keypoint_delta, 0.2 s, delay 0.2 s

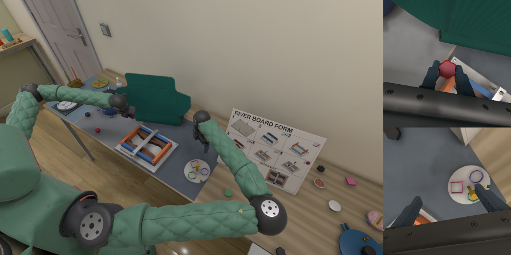R 46 887 656, 0 100 0, 48 0 -88, 105. L -408 907 908, 7 92 39, 98 0 -19, 31. Base. Camera 1039, -1 75 66, 100 1 0

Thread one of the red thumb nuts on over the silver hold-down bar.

R500499500499500499499500499 L587496462454499511515499492
